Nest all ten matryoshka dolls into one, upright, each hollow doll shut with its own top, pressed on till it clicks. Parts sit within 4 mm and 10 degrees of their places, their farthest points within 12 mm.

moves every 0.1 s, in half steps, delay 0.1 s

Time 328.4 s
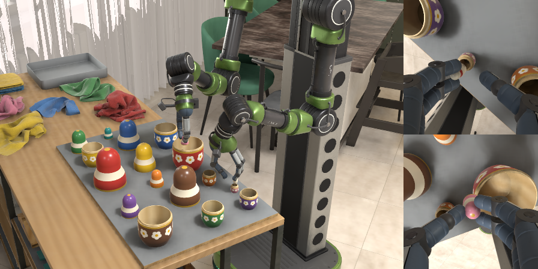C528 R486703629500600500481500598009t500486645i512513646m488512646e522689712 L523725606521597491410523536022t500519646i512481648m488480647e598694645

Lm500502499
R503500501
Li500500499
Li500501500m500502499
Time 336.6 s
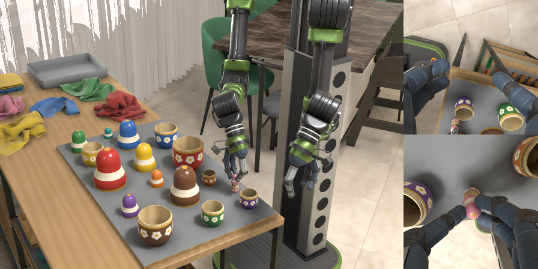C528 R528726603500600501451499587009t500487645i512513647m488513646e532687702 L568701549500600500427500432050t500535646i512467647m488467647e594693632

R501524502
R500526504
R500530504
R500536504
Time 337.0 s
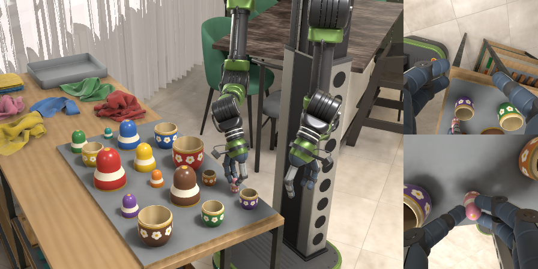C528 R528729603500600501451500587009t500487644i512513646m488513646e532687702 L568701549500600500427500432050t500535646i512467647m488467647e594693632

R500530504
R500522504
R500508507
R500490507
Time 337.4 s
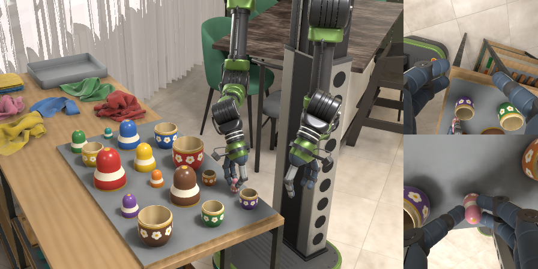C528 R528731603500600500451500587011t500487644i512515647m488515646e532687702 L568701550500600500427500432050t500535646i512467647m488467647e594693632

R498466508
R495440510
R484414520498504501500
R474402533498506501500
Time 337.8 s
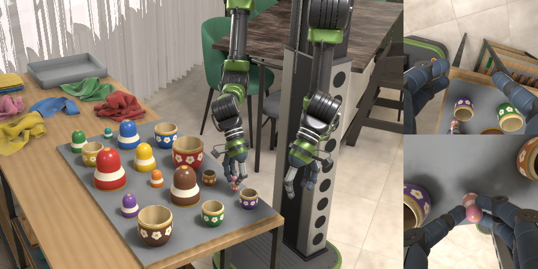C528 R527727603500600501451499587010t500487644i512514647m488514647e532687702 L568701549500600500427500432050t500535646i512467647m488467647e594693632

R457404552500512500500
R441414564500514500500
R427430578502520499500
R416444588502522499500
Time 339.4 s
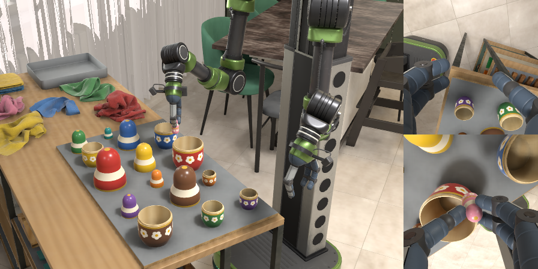C528 R477704656501600500506500600009t500487644i512514647m488514647e528693728 L568701549500600500427500432050t500535646i512467647m488467647e594693632

R408504600501538502500
R408506600501538502500
R408506600501538502500
R408506600503538501500
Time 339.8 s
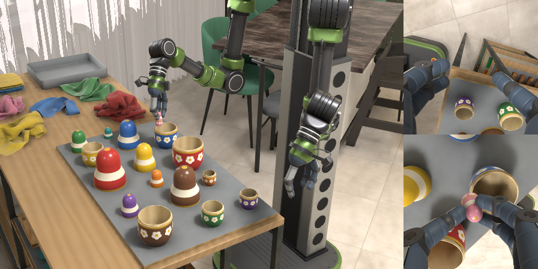C528 R459705675501600500531500595009t500487644i512514647m488514647e527693731 L568701549500600500427500432050t500535646i512467647m488467647e594693632

R408506600503538501500
R407506599501536502500
R407512599501534502500
R412522595501532502500
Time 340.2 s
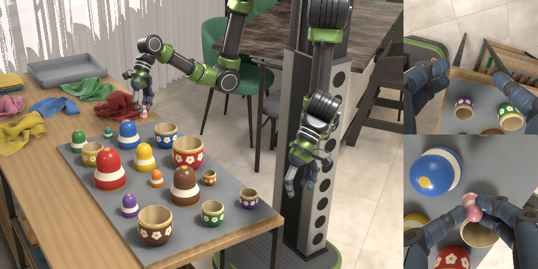C528 R443706692501600500551499586009t500487644i512514647m488514647e522692732 L568701549500600500427500432050t500535646i512467647m488467647e594693632

R423538583501528502500
R439552568501522502500
R460556545501514502500
R479552526
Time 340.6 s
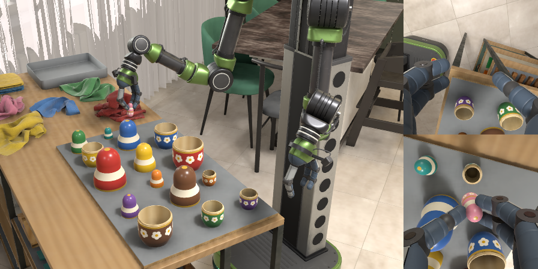C528 R429712706501600500565499576009t500487644i512514647m488514647e517692734 L568701550500600500427500432050t500535646i512467647m488467647e594693632

R492536513
hold
hold
hold
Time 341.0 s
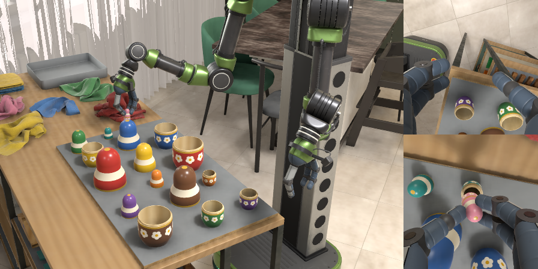C528 R426719710501600500567499574009t500487644i512514647m488514647e518692735 L568701550500600500427500432050t500535646i512467647m488467647e594693632

hold
hold
hold
hold
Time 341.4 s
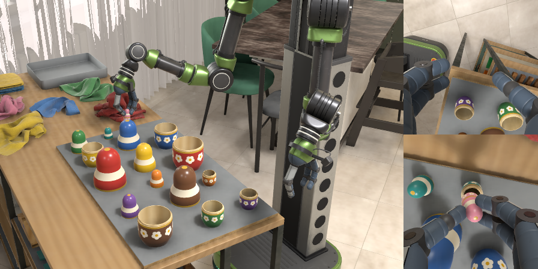C528 R426719710500600500567499574009t500487644i512514647m488514647e518692735 L568701550500600500427500432050t500535646i512467647m488467647e594693632

R500502500502500496500
R500502500506502494500
R499504498509502492500
R499506498509500492500
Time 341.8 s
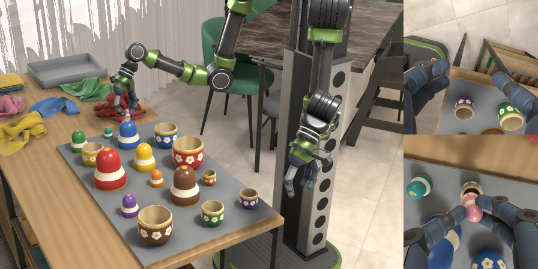C528 R426719710502600502567497574009t500487644i512514647m488514647e517691734 L568701550500600500427500432050t500535646i512467647m488467647e594693632

R499510498511500491500
R499516498509500492500
R500524500506500494500
R503532501
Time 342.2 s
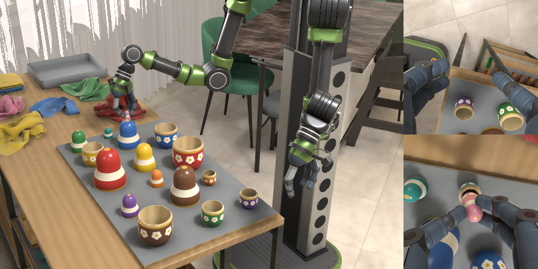C528 R426721709507599508567490573009t500487644i512514647m488514647e514691733 L568701549500600500427500432050t500535646i512467647m488467647e594693632

R503536501
R503534501t500506499i500495498m500494498
R501526502t500502499i500498499m500498499
Rt500499500i500501500m500501500
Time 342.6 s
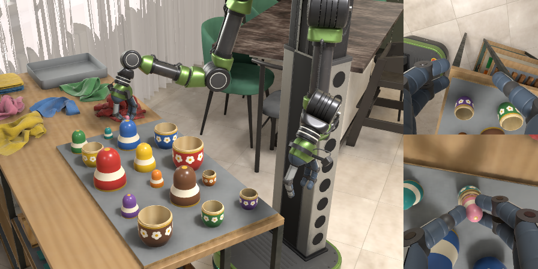C528 R426726709509599509567488573009t500487644i512514647m488514647e515691733 L568701550500600500427500432050t500535646i512467647m488467647e594693632

Rt500498499i500502500m500502500
R501498502t500497500i500504500m500504500
R501492502t500496500i500505500m500505500
R500486500t500494501i500505500m500505500
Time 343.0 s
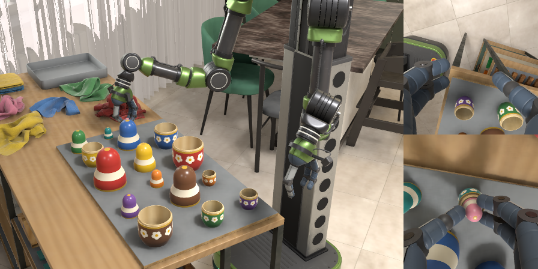C528 R426728709509599508567488574014t500485644i512516647m488516647e515691733 L568701550500600500427500432050t500535646i512467647m488467647e594693632

R496474498m500503500
R491466494498498501500
R482466488497498502500
R475474480495496503500
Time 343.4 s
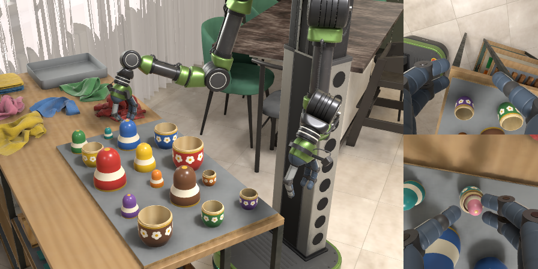C528 R425725709508599508567488574024t500479645i512521647m488521647e514691733 L568701550500600500427500432050t500535646i512467647m488467647e594693632

R467484474494496506500
R459494469493494507500t500495501i500504500m500504500
R448504464493494507500
R442508459491494508500
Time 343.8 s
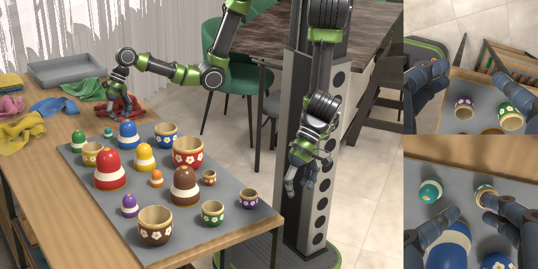C528 R420722705506600505565492576026t500478645i512521647m488521647e509689732 L568701550500600500427500432050t500535646i512467647m488467647e594693632

R446510461491496508500t500498500
R456510469493496507500
R474506481
R489502490
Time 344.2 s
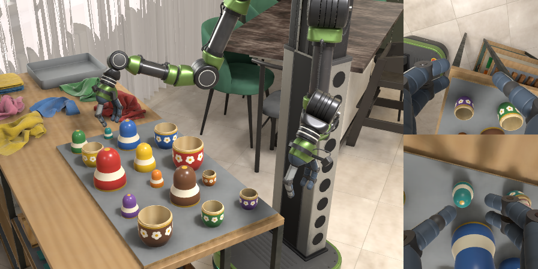C528 R410724698502600501563498578033t500474646i512525647m488524647e503687730 L568701549500600500427500432050t500535646i512467647m488467647e594693632

hold
hold
hold
R501518502
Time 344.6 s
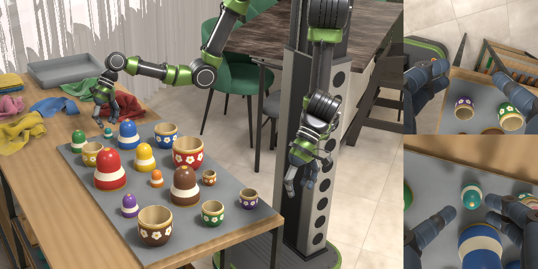C528 R408724697501600500562499578033t500474646i512525647m488525647e501686729 L568701550500600500427500432050t500535646i512467647m488467647e595693632

R503536501499500503500
R503546501
R503542501t500505500i500495500m500495500
R501530502t500506500i500494500m500494500
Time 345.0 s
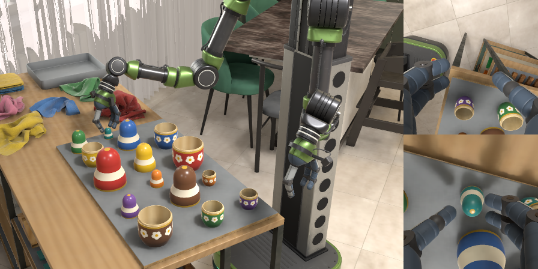C528 R408730697500600500562500578033t500474646i512525647m488525647e503687730 L568701550500600500427500432050t500535646i512467647m488467647e595693632

Rt500506500i500494500
R501506502t500506500i500494500m500494500
R503504501t500506500i500494500m500494500
Rt500501500i500497500m500499500
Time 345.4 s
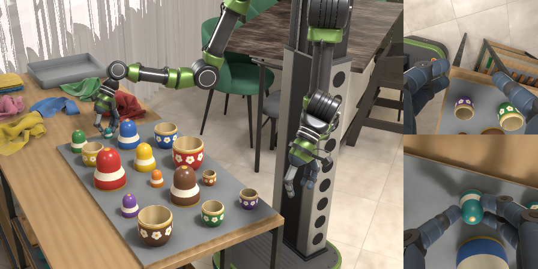C528 R408733697500600500562500578021t500480646i512519647m488519647e503687730 L568701550500600500427500432050t500535646i512467647m488467647e594693632

Rt500505498i500495498m500496498
R503498501t500510495i500492496m500492496
R503492501t500515494i500490496m500490496
R505474504
R507458507t500513495
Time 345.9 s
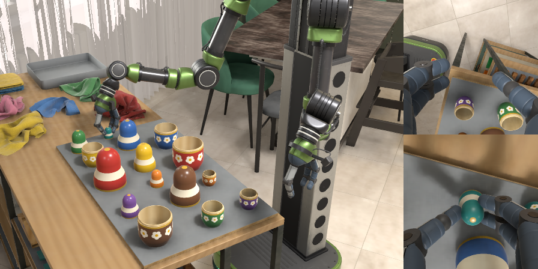C528 R409733697500600500562500578018t500482645i512517647m488517646e504687730 L568701550500600500427500432050t500535646i512467647m488467647e594693632

R515448512t500512495i500490496
R523448516500502500500
R532450524
R538452530499504498500
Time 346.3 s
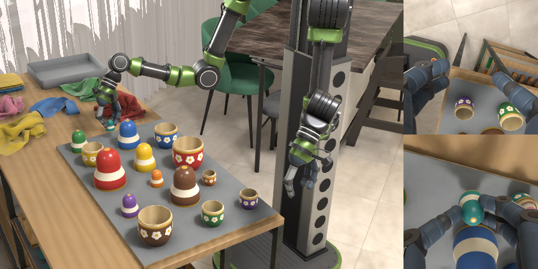C528 R411724698499600500563501578017t500483645i512517646m488517646e505688730 L568701550500600500427500432050t500535646i512467647m488467647e594693632

R548456538499504498500
R554458543500506500500
R557466544502506499500
R553476542502506499500
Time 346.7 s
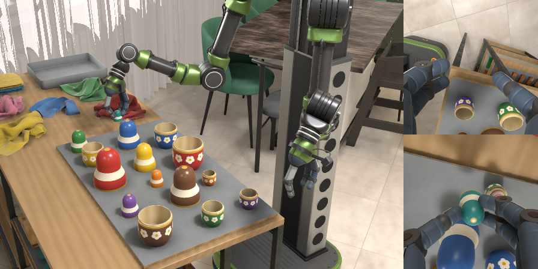C528 R419717705499600499565501576017t500483645i512517646m488517646e510690732 L568701550500600500427500432050t500535646i512467647m488467647e594693632

R541494533
R529508522500504500500
R515512512
hold
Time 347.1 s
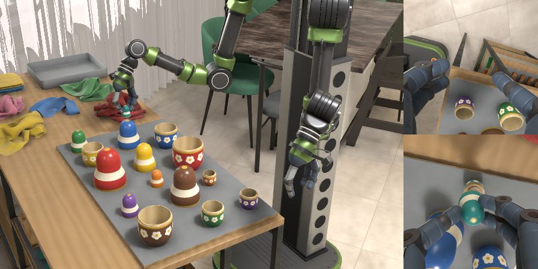C528 R425716709500600500567500575017t500483645i512517646m488517646e517691734 L568701550500600500427500432050t500535646i512467647m488467647e594693632

hold
hold
hold
R503504501504500500500
R502512499506500498500
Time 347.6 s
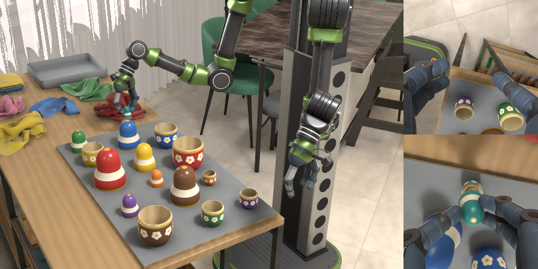C528 R426717710500600500567500574017t500483645i512517646m488517646e518692735 L568701550500600500427500432050t500535646i512467647m488467647e594693632

R502524499508500497500
R500532500506500498500
R500536500
R503534501
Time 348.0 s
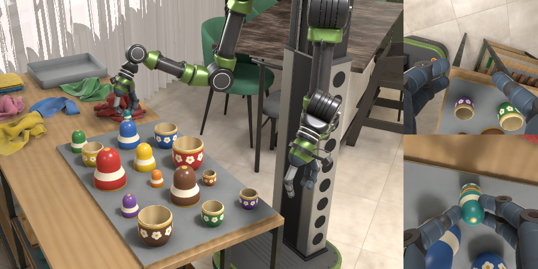C528 R426721710501600504567496574017t500483645i512517646m488517646e518692734 L568701549500600500427500432050t500535646i512467647m488467647e594693632

R503530501
R503526501
R501526502
R501526502
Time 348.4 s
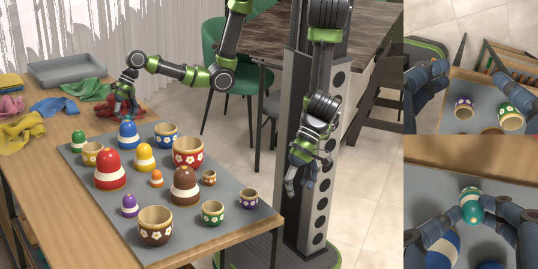C528 R426726710501600505567496574017t500483644i512517646m488518646e520692734 L568701550500600500427500432050t500535646i512467647m488467647e594693632

R501534502t500510496i500489496m500489496
R501538502t500511496i500489497m500489497
R501540502
R501534502
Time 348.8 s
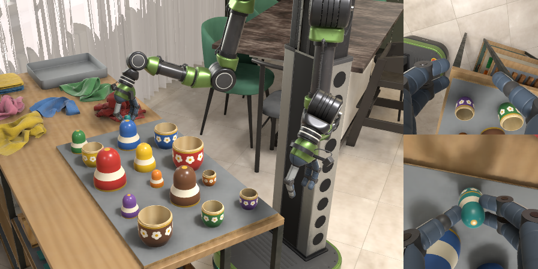C528 R426727710500600505567497574019t500483644i512519646m488520646e519692734 L569701549500600500427500432050t500535646i512467647m488467647e594693632

R505518504
R505498504
R506474501499498498500
R509448496
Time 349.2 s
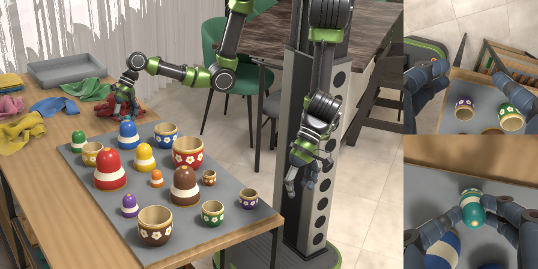C528 R426727709500600505567496574018t500483644i512519647m488520647e520692734 L568701549500600500427500432050t500535646i512467647m488467647e594693632

R518420484498494501500
R531406470498490501500
R547408451498484501500
R559418436500480500500
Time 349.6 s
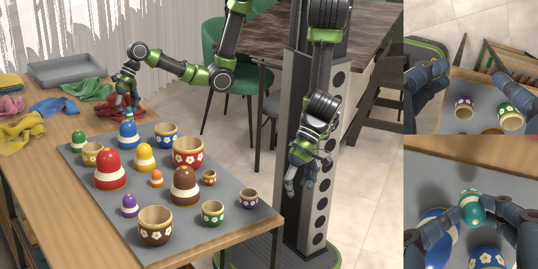C528 R429715706500600504564497577017t500483644i512517647m488519647e518692734 L568700550500600500427500432050t500535646i512467647m488467647e594693632

R569432422500474500500
R577446412499470498500
R586460404499468498500
R590472399499466498500
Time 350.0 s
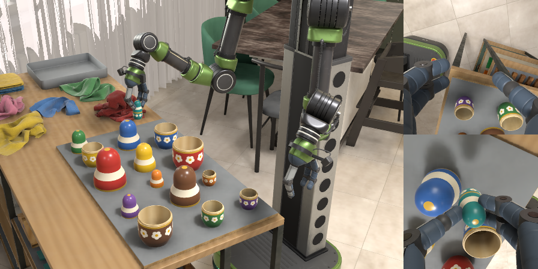C528 R439704695499600504554497584017t500483644i512517647m488519647e519692731 L568701549500600500427500432050t500535646i512467647m488467647e594693632

R591482398499464498500
R591488398499462498500
R591490398499462498500
R590492396499462498500
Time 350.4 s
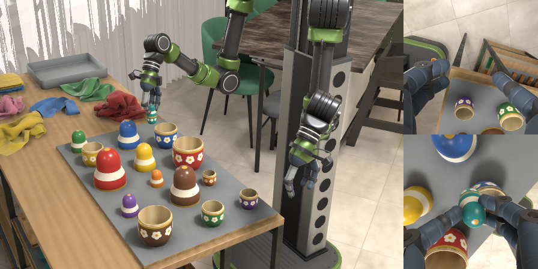C528 R456700675498600504533496594017t500483644i512517647m488519647e522692728 L568701549500600500427500432050t500535646i512467647m488467647e594693632

R590494396499462498500
R590494396499462498500
R591494398497462499500
R591494398497462499500
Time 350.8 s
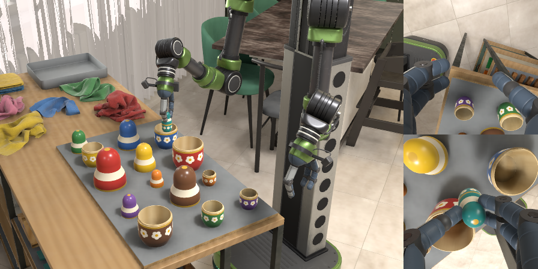C528 R471699657498600504511496599017t500483644i512517647m488519647e524692724 L568701549500600500427500432050t500535646i512467647m488467647e594693632

R591494398497464499500t500512496i500491497m500489496
R591494398499466498500
R590496396499468498500
R591502398500468500500
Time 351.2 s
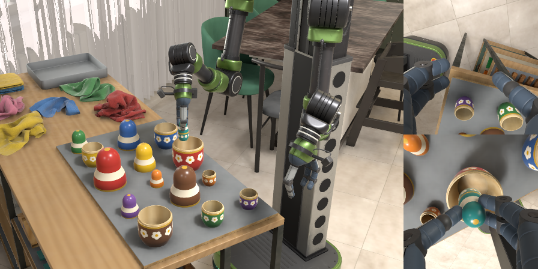C528 R486699640497600503490496599017t500484644i512517647m488519647e524691717 L568701549500600500427500432050t500535646i512467647m488467647e594693632

R588514400500470500500
R585526407498472501500
R571546423497478499500
R556560440497482499500
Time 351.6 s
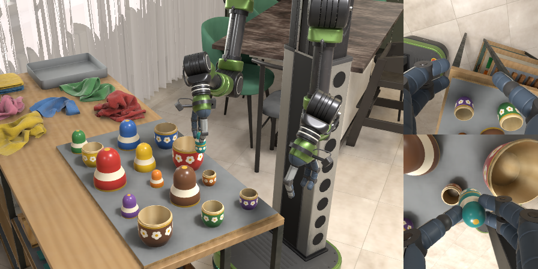C528 R501701622496600503473496596017t500484644i512517647m488519647e525688708 L568701549500600500427500432050t500535646i512467647m488467647e594693632

R535566463
R519560481
R507540493
hold
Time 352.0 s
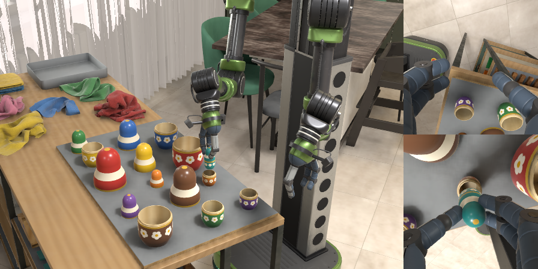C528 R507711615496600503467496594017t500484644i512517647m488519647e527688707 L568701549500600500427500432050t500535646i512467647m488467647e594693632

hold
hold
hold
hold
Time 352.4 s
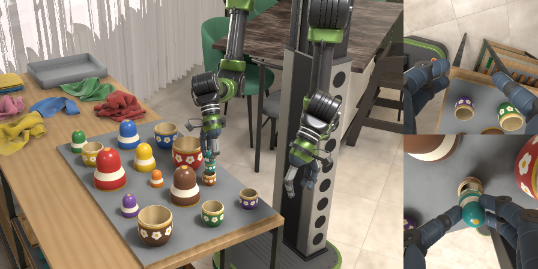C528 R507713615496600502467497594017t500484644i512517647m488519647e528688707 L568701549500600500427500432050t500535646i512467647m488467647e594693632

hold
R500498504500498500500
R501500502
R501504502505500504500
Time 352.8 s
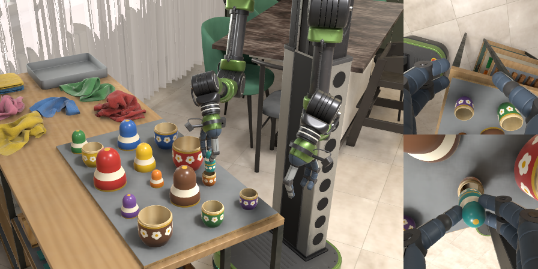C528 R507713615496600502466497594017t500484644i512517647m488519647e528688707 L568701549500600500427500432050t500535646i512467647m488467647e594693632

R500510500508500505500
R500522500509500506500
R500532500508500505500
R500540500
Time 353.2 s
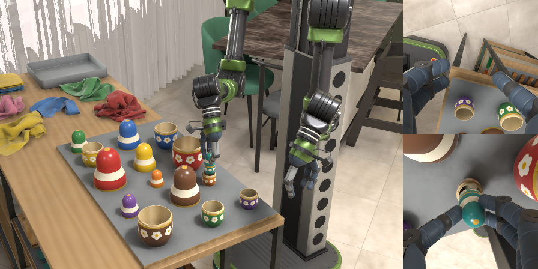C528 R507716615494600506466492594017t500484644i512517647m488519647e528688706 L568701549500600500427500432050t500535646i512467647m488467647e594693632

R501542502
R501544502
R502538503t500508497i500494498m500493498
R502526503t500502500i500499500m500498500
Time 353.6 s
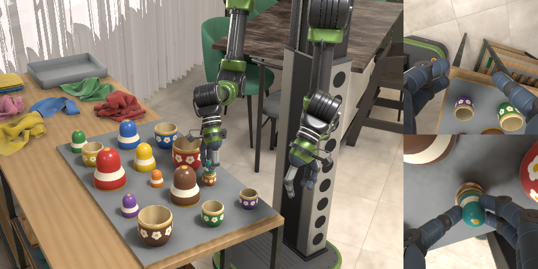C528 R507723615493599508467490594017t500484644i512517647m488519647e528688707 L568701549500600500427500432050t500535646i512467647m488467647e594693632

R501512502t500499500i500501500m500501500
Rt500497500i500502500m500502500
R499496503t500496500i500504500m500503500
R499492503t500494500i500507499m500505499
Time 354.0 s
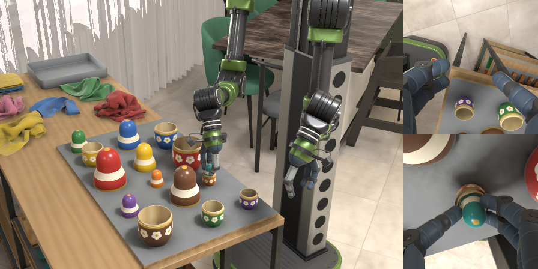C528 R507726615493599508467490594021t500482644i512519647m488521647e529688708 L568701549500600500427500432050t500535646i512467647m488467647e594693632

R499482503t500494500
R495464503t500495501i500504500
R487448501499504498500i500501500m500501500
R472440501497506499500
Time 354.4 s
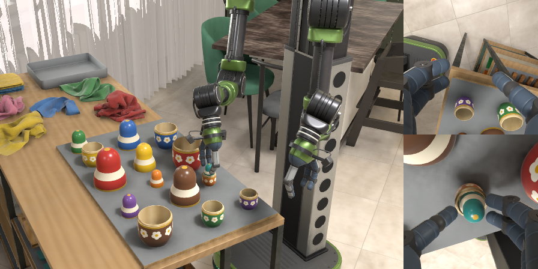C528 R506722615493599508467490594033t500475645i512525647m488526646e528688707 L568701549500600500427500432050t500535646i512467647m488467647e594693632

R458442501496510498500
R442450502496512498500
R427458502496514498500t500496500i500504500m500504500
R414470503496518498500
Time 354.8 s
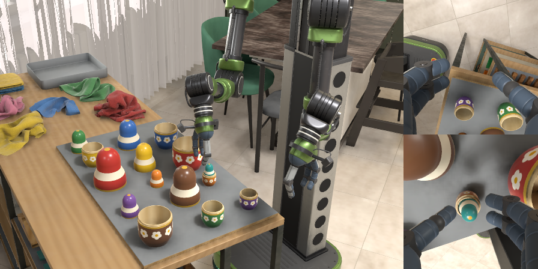C528 R499713614495600506472493596034t500474645i512525647m488526647e526687704 L568701549500600500427500432050t500535646i512467647m488467647e594693632

R401478502493520497500t500496500m500503500
R391488501493522497500
R387496502493522497500
R394508502495520496500
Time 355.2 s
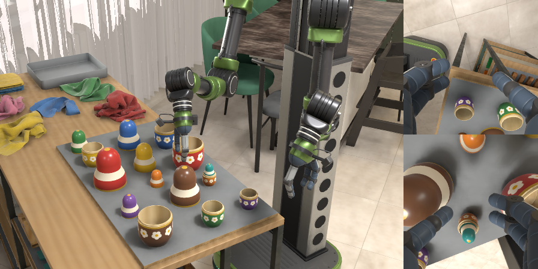C528 R482710614497600503483496599042t500470645i512529647m488529647e519685701 L568701549500600500427500432050t500535646i512467647m488467647e594693632

R407520500495516496500
R425532501496512498500
R442542502494510499500
R463548502
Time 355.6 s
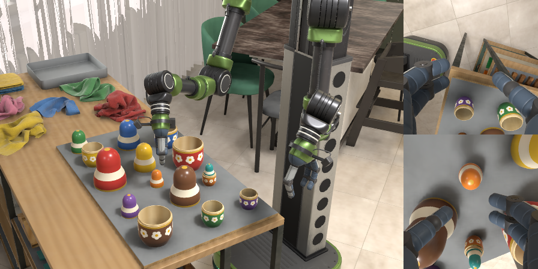C528 R468713614500600502492498600042t500470645i512529647m488529647e512682700 L568701549500600500427500432050t500535646i512467647m488467647e595693632

R481546503497504499500
R491530504
R498514504
hold
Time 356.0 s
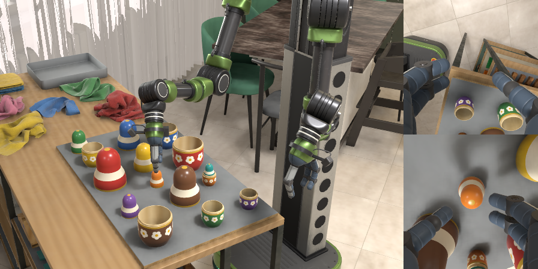C528 R463720614501600500495500600042t500470645i512529647m488529647e511682700 L568701549500600500427500432050t500535646i512467647m488467647e595693632

hold
hold
R501520502
R499542503
R499556503
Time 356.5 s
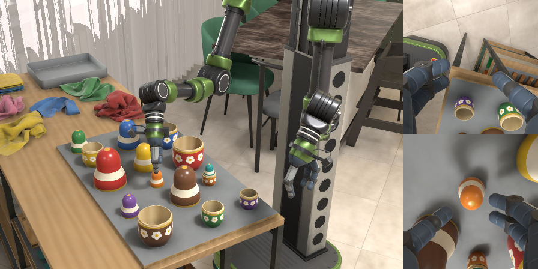C528 R463721614500600500495500600042t500470645i512529647m488529647e511682701 L568701549500600500427500432050t500535646i512467647m488467647e595693632

R499554503t500504500i500496500m500496500
R501536502t500505500i500495500m500495500
R501520502t500505500i500495500m500495500
Rt500505500i500495500m500495500
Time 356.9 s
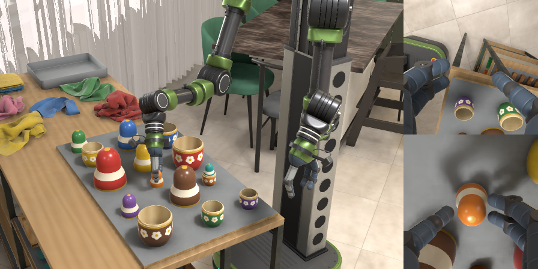C528 R463730614500600500495500600037t500473645i512527647m488526647e512683702 L568701549500600500427500432050t500535646i512467647m488467647e595693632

R501502502t500505500i500495500m500495500
R502502503t500505500i500495500m500495500
Rt500501500i500499500m500499500
R500498504t500507497i500495498m500495498
R502490503t500513495i500490497m500490497
